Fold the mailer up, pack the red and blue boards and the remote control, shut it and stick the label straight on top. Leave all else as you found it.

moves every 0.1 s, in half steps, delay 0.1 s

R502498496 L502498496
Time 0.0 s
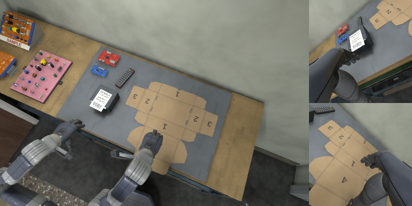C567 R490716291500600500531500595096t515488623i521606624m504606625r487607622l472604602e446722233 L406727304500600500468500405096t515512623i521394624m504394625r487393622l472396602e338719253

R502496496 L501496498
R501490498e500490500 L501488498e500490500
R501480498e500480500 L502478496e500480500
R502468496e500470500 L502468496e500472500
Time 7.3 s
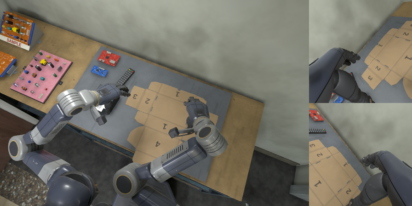C567 R530690316494599511490489599096t515488623i521606624m504606625r487607622l472604602e478676257 L460697333512599504427512433096t515512623i521394624m504394625r487393622l472396602e377692284

R507576490510468503500e514532511 L536564495505532494500
R507574490510468503500e516530512 L534564494504532491500
R507574490508466502500e519528516 L534564494506532492500
R507576490508466502500 L534564494506532492500
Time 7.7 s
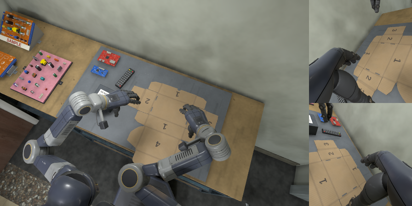C567 R532707315489598516466481592096t515488623i521606624m504606625r487607622l472604602e482683259 L468712332519598504413519454096t515512623i521394624m504394625r487393622l472396602e381706281

R506576492510468503500 L534564494505534494500
R506574492510468503500 L536564495505534494500
R507574490508468502500e532538516 L535564497506532492500e528534493
R507576490508468502500e536540513 L535564497506532492500
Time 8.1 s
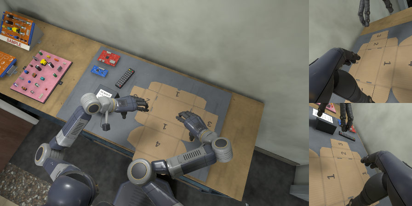C567 R532724313483597519445475580096t515488623i521606624m504606625r487607622l472604602e488692263 L476726332526597502406525478096t515512623i521394624m504394625r487393622l472396602e388716279

R506578492510468503500e537542511 L534566494505532494500
R505584494508470502500e537544507 L531574495505530494500
R505586494505476503500e531546500 L526580497505524494500
R503578495504486502500e521538494 L514574498504514497500
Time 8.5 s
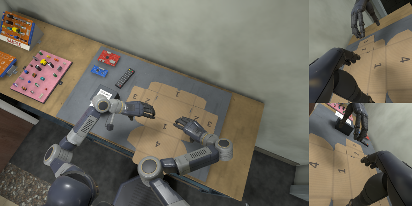C567 R533743312477595520429470564096t515488623i521606624m504606625r487607622l472604602e496702264 L482743332531595499405531500096t515512623i521394624m504394625r487393622l472396602e394722279

R502562496 L504560495
R500534496 L500534496
hold
hold
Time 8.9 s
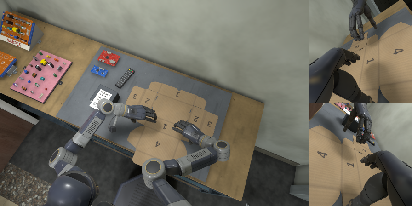C567 R533751312477595520428469562096t515488623i521606624m504606625r487607622l472604602e497706262 L483752331531595499405531502096t515512623i521394624m504394625r487393622l472396602e396726276

hold
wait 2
R502498496 L502496496
hold
R504498497
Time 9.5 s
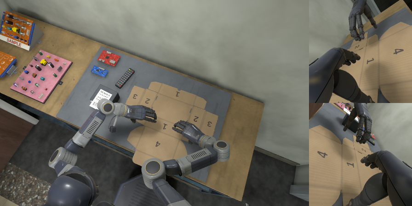C567 R533751312477595520428469562096t515488623i521606624m504606625r487607622l472604602e497706262 L483751331531595499405531502096t515512623i521394624m504394625r487393622l472396602e396726276

hold
hold
hold
R502518496 L502516496
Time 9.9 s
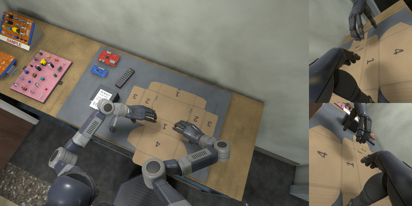C567 R534751312477595520428469562096t515488623i521606624m504606625r487607622l472604602e497706263 L483751331531595499405531502096t515512623i521394624m504394625r487393622l472396602e396726276

R502536496 L504534497
R502536496 L504536497
R501526498 L502528496
R501522498 L501522498
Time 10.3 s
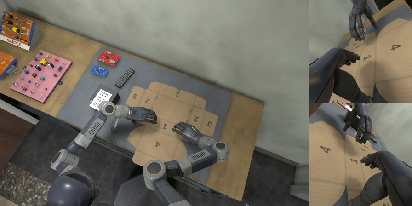C567 R534758312477595520428469562096t515488623i521606624m504606625r487607622l472604602e498709261 L484758331531595499405531502096t515512623i521394624m504394625r487393622l472396602e398728274

R501516498e504500502 L501518498
R502508496
R501502498
hold
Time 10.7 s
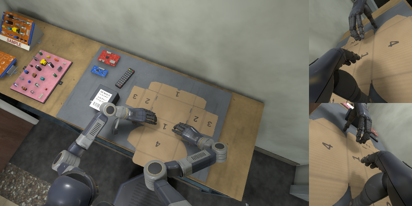C567 R534761312477595520428469562096t515488623i521606624m504606625r487607622l472604602e499709261 L484761331531595499405531502096t515512623i521394624m504394625r487393622l472396602e399729273

hold
R502504496 L501504498
R502508496 L501508498
hold
hold
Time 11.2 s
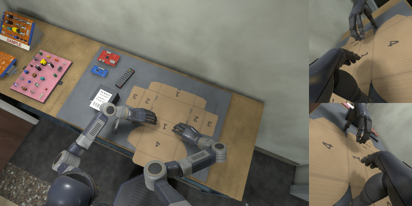C567 R534761312477595520428469562096t515488623i521606624m504606625r487607622l472604602e499710261 L483761331531595499405531502096t515512623i521394624m504394625r487393622l472396602e399729273

R501506498 L501506498
hold
R499506497 L504504497
R489502504t501499500 L515502496
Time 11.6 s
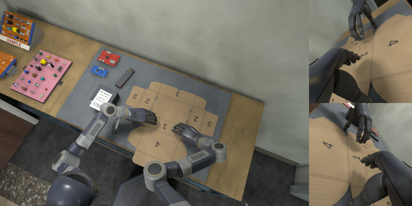C567 R534761312478595520428470562096t515488623i521606624m504606625r487607622l472604602e498710261 L483761331530595499405530502096t515512623i521394624m504394625r487393622l472396602e399729274

R477500511 L528502493t501500500e505502507
R468500516 L536502491e507502508
R468500511t501503501 L536502486t502496502
R483500485t501505502 L529502467t502494502
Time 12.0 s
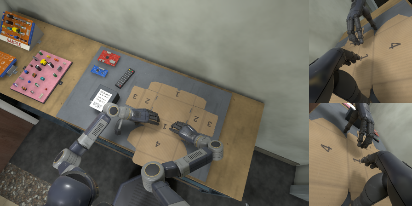C567 R528761315477595520428470562096t515484622i521606624m504606625r487607622l472604602e495708259 L489762330530595499405530502096t514517621i521394624m504394625r487393622l472396602e400729276

R503500457 L520502450t502492503
R513502442t503503501e496508489 L515500441
R513502437t504502501e496508489 L516500435t505492503
R513502437t505501501e497512488 L516500435t506493503
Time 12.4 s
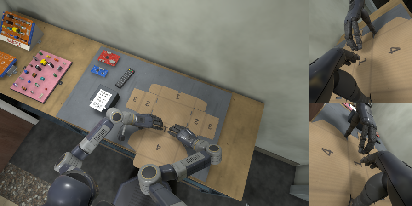C567 R529761306477595520428470562096t513488623i521606624m504606625r487607622l472604602e493710256 L492762321530595500405530502096t512513622i521394624m504394625r487393622l472396602e401732268

R513502437e499514488 L515502436
R514502440t505499500 L515504441t507495502
R513502446 L514500444t508495502
R512492466t505497499 L508492466t509495502
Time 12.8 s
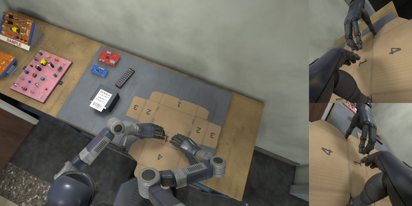C567 R531761295478595520428470562096t513491624i521606624m504606625r487607622l472604602e492712254 L495761310530595500405530502096t511512623i521394624m504394625r487393622l472396602e401735260

R511482486t505497499e507488517 L503480490
R513476500500502500500t501498499e512424568 L497472505
R510470507t498499500e517388588 L497470512t497503499
R509464509t497500500e517420557 L497470512t496504499
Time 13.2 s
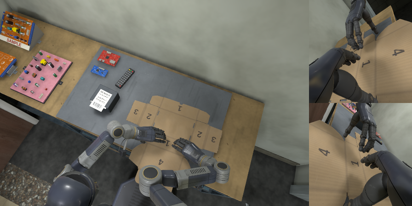C567 R534757292477595521429469563096t518488623i521606624m504606625r487607622l472604602e495700264 L495757307530595499405530502096t520508625i521394624m504394625r487393622l472396602e401735260

R512462508e514460527 L498464513501500498500t496504499
R513462506e517462524 L501460512
R509472504t499500500e513468520 L501472507
L501490503t499501500
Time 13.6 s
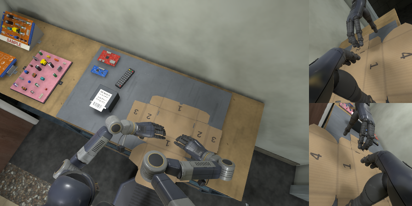C567 R536749294477595521428469563096t516488623i521606624m504606625r487607622l472604602e497691270 L495749310531595499405531502096t516511623i521394624m504394625r487393622l472396602e400733266

hold
hold
hold
hold
hold
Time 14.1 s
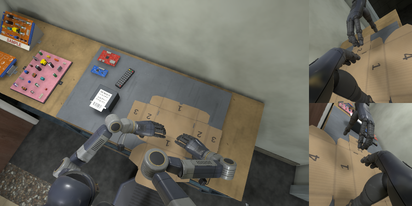C567 R536749294477595520428470563096t515488623i521606624m504606625r487607622l472604602e497691270 L495749310531595499405531502096t515512623i521394624m504394625r487393622l472396602e400733266

R499502497 L499502497
hold
hold
R501498498
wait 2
Li499500500m500513500r500505501
Li497500500m500539491r500528499l501515506
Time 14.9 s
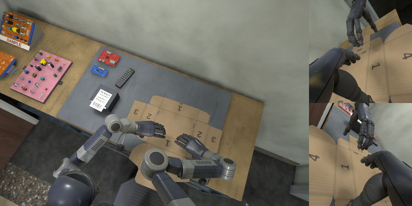C567 R536749294477595520428470563096t515488623i521606624m504606625r487607622l472604602e497691270 L495749310531595499405531502096t515512623i521394624m504394625r487393622l472396602e400733265

Li495500499m501557468r501560477l505546502
Lm502547454r502559452l507563478
Li497500500m502523460r504535447l506548454
Lr502508467l504520458
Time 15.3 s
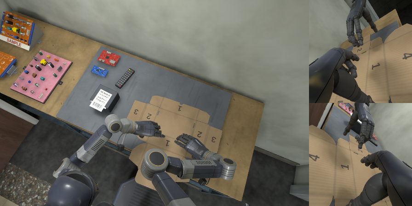C567 R536749294477595520428470563096t515488623i521606624m504606625r487607622l472604602e497691270 L494749310531595499405531502072t515512623i516395624m505454588r490458588l477453595e400733265

Li499500500m500501492r500500488l501501479
Ll500499493
Lm500500499r500500499l500499497
R500500504504496502500t500510501i500495501m500494500r500494500l500496502 L505500504499496502500t500490502i500511502
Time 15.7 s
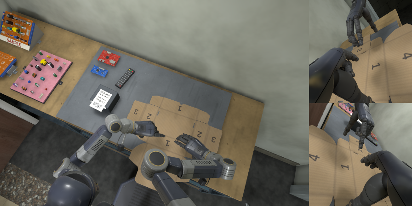C567 R536749294477595520428470563096t515488623i521606624m504606625r487607622l472604602e497691270 L495749310531595499405531502071t515512623i515395624m506457574r490460567l478462561e400733265

R498502521513486502500t500516501i500488501m500488500r500488500l500491505e515500510 L516500526497486507500t500484501i500518498
R497504539522478500500t500515501i500487501m500488500r500488500l500492504e522494515 L527502544494478513500t500485499i500516496
R494506548527476500500t500512500i500488500m500488500r500488500l500494503e526496515 L533504556494474517500t500490495i500513488
R496506549526476501500t500513500i500489500m500488500r500488500l501492503e528498516 L535502561494472517500t500490488i501512485
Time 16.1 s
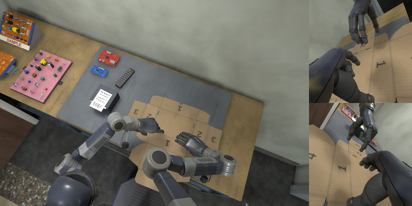C567 R535750301474592529422463550076t515503624i521593626m504595625r488595622l472596606e501691272 L498750318525597499404524490046t515496624i515413621m506456574r490460566l478461560e403730276

R495506547524476501500t500514500i500489500m500488500r500488500l501492503e531500515 L535502561495470515500t501489484i501510488
R495506547527476500500t500513500i500489500m500488500r500488500l501490502e531504513 L535502561495470515500t501490487i501503494
R495510547527476500500t500510500i500489500m500488500r500488500l500487500e532512511 L535502561495470515500t500495493i500501499
R496516540522478500500t500509500i500488500m500488500r500488500e532522507 L535502561494470517500t500497498
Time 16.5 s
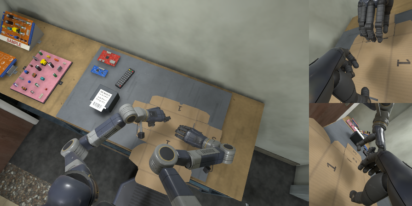C567 R533751313467585540415455526046t515519624i521579626m504580625r488580622l473585610e508692275 L506751332512599498406511468028t516483608i516424608m506456574r490460566l478461560e411724292

R499532526515486501500t500508500i500487500m500488500r500488500l499491499e528526502 L535502561492470516500i500501500
R499546511509494500500t500504499i500496499m500498499r500494500l500492500e523528498 L533502560495472515500
R499542502t500499500i500498500m500499500r500498500e517524497 L533504560495472515500
R501530498t500501500i500498500m500499500r500498500l500493500 L532502562494470517500
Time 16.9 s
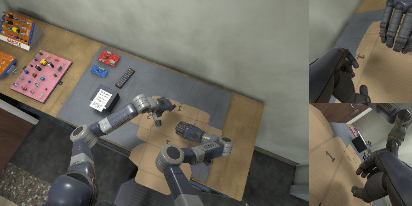C567 R533759319463581545413453513027t515527624i521567625m504569625r488567622l472572609e512697275 L513752346500600494415497448026t516482607i516425608m506456574r490460566l478461560e423715304

R500524496500500500500t501517496i500488498m500493499 L532502562494470517500
R499522497t500499500i500499500m500499500r500499500l500499500 L534506559495472515500
R499524497t501503500i500497500m500499500r500499500l500499500 L529520554496476513500
R499520497t502510497i500494498m500496499 L523534544497482510500
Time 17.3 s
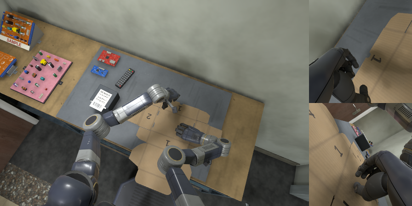C567 R533764318463581546413453513011t514538621i521562625m504566625r488566622l472568609e514700274 L520753359490599487429484431026t516482607i516425608m506456574r490460566l478461560e439707312

R498518499t504516494i499486495m500492497 L513548528e539492503
Rt503487505i500504501m500499501 L505550513502498501500
Rt501480507i500509503 L497530505
Rt500480506i501510503m500504502
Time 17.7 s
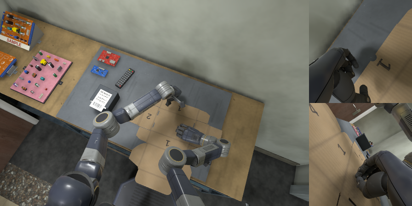C567 R533766318463581546413453513000t515547619i521559624m504562624r488565622l472567609e514701274 L522763365487598486435481427026t516482607i516425608m506456574r490460566l478461560e445706311

Rt500477506i500503500 L499500497500500500500
Rt501474507
Rt501471507
R503514499t501469507
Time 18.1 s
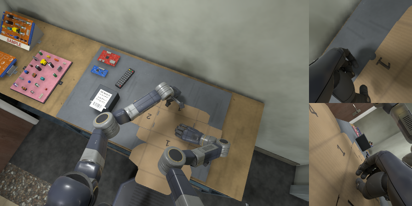C567 R532765318462581546413452512006t515544620i521565625m504565625r488565622l472567609e514700274 L522763365487598486435481427026t516482607i516425608m506456574r490460566l478461560e445706311

R504520500t501466506
R504522500t501463506
R504524500t502460506
Rt502457506
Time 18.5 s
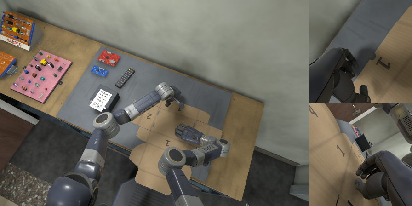C567 R532765318462580546413452512007t515544620i521565625m504565625r488565622l472567609e514701274 L522763365487598486435481427026t516482607i516425608m506456574r490460566l478461560e445706311

Rt503454505
Rt503452505
R506526501t504452504
Rt505452504 L502504501
Rt505452504 L502518501
Rt506452504 L503530499
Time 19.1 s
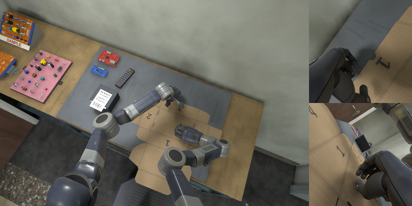C567 R532765318462580546413452512009t515541620i521565625m504565625r488565622l472567609e514701274 L522764365488598486435481427026t516482607i516425608m506456574r490460566l478461560e445707311

Rt506452504 L503528499
Rt507452504 L502520496
L499510493
Rt507452504 L497508488
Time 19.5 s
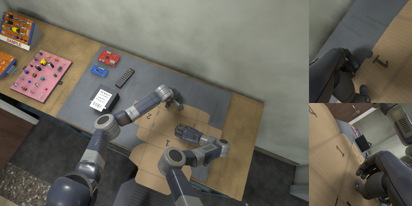C567 R532764318462580546413452512009t516541620i521565625m504565625r488565622l472567609e514701274 L522768364488598486435482427026t516482607i516425607m506456574r490460566l478461560e445709310

Rt508452504 L497508483
L497508483
Li500503501
Rt508452503 L500508491i501505501
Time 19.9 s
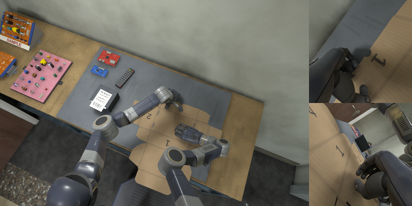C567 R532764319462580546413452512009t516541620i521565625m504565625r488565622l472567609e514701274 L521768363488598487435483426028t516482607i516420607m506456574r490460566l478461560e444710310

L500504491491502505500i501506500
L500498491483502507500i501507500
Rt508453504 L499494493482502509500i501509500
L500490491480500508500i502510499
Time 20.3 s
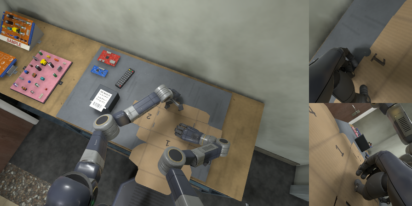C567 R532764319462580547413452512009t517541620i521565625m504565625r488565622l472567609e514701274 L521767363486597480435476428029t516482607i515419609m506456574r490460566l478461560e447707311

Rt508452504 L500486491479500507500i502512498
Rt508452504 L499482488479502507500i502514497
Rt508453504 L496478480483502507500i503515496
L493476472488502506500i503517495
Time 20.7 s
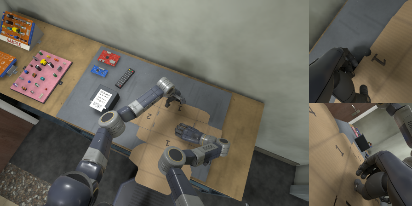C567 R532765319462580546413452512009t517541620i521565625m504565625r488565622l472567609e514701274 L521763362482593468437464432030t516482607i515417610m506456574r490460566l478461560e453702312

L492472461495502502500i503518494
L491472449500504500500i504520494e455512501
L488478438505504498500i504521494e442522496
Rt505453504 L484488432512504497500i503519495e436532489
